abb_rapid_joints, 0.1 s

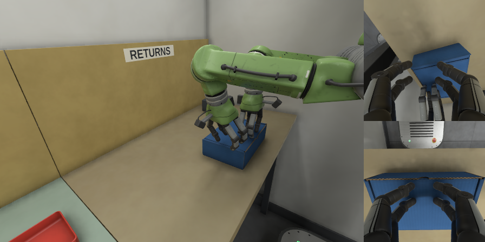R joints -35 -6 28 78 136 125 80, 396 23 886, 0 0 -100, -1 100 0, 36, tips 18 -26 146, 18 26 147, -18 26 147, -18 -26 147. L joints 8 -22 54 66 148 135 -74, 414 167 917, -11 -32 -94, 94 -33 0, 49, tips 19 32 146, 18 -32 146, -18 -33 147, -18 32 146. Torso joints 841. Base. Camera 212 627 1207, 59 -69 -41, -78 -63 -7
T_ROB_R: MoveAbsJ [-35.1,-6.4,28.5,78.5,135.9,125.1,80.4], vmax, fine, tool0;
T_ROB_R: g_MoveTo 35.8;
T_ROB_R: Set_thumb [18.4,-26.1,146.3];
T_ROB_R: Set_index [18.4,25.7,146.5];
T_ROB_R: Set_middle [-18.4,26.1,146.7];
T_ROB_R: Set_ring [-18.4,-25.9,146.7];
T_ROB_L: MoveAbsJ [7.8,-22.0,53.7,66.4,147.8,135.3,-73.7], vmax, fine, tool0;
T_ROB_L: g_MoveTo 48.9;
T_ROB_L: Set_thumb [18.6,32.4,146.4];
T_ROB_L: Set_index [18.4,-32.4,146.4];
T_ROB_L: Set_middle [-18.4,-32.9,146.8];
T_ROB_L: Set_ring [-18.4,31.5,146.3];
Set_torso [840.6];
Set_base [0.0,0.0,0.0];

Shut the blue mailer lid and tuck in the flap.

T_ROB_R: MoveAbsJ [-34.9,-5.9,27.5,78.0,136.7,123.5,81.3], vmax, fine, tool0;
T_ROB_R: g_MoveTo 36.5;
T_ROB_R: Set_thumb [18.4,-26.3,146.4];
T_ROB_R: Set_index [18.4,25.8,146.9];
T_ROB_R: Set_middle [-18.4,26.9,147.0];
T_ROB_R: Set_ring [-18.4,-25.7,146.6];
T_ROB_L: MoveAbsJ [9.4,-22.9,57.7,65.3,144.1,140.3,-78.2], vmax, fine, tool0;
T_ROB_L: Set_thumb [18.6,32.6,146.4];
T_ROB_L: Set_index [18.4,-32.3,146.4];
T_ROB_L: Set_middle [-18.4,-32.6,146.7];
T_ROB_L: Set_ring [-18.4,32.2,146.3];
Set_base [-0.1,0.1,0.0];
